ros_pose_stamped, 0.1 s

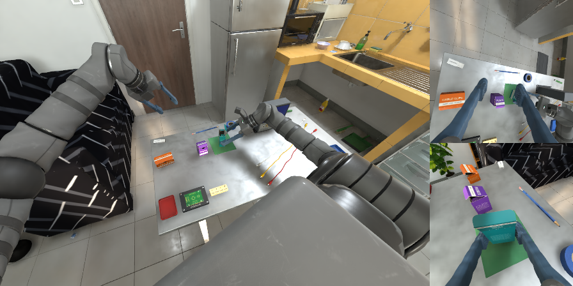R 511 -393 43, 40 66 -64, 86 -52 0, 51. L 643 -183 259, 21 -49 -85, -25 -87 43, 60. Camera 85 -45 624, 55 -38 -75, -57 -82 0
right_pose: {position: {x: 0.5111, y: -0.3925, z: 0.0426}, orientation: {x: -0.789, y: -0.445, z: -0.368, w: 0.208}}
right_gripper: {position: 0.0507}
left_pose: {position: {x: 0.6431, y: -0.1826, z: 0.2590}, orientation: {x: 0.956, y: -0.096, z: 0.136, w: 0.240}}
left_gripper: {position: 0.0604}

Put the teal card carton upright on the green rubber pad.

right_pose: {position: {x: 0.5111, y: -0.3926, z: 0.0395}, orientation: {x: -0.790, y: -0.445, z: -0.368, w: 0.207}}
right_gripper: {position: 0.0470}
left_pose: {position: {x: 0.6430, y: -0.1826, z: 0.2590}, orientation: {x: 0.956, y: -0.096, z: 0.136, w: 0.240}}
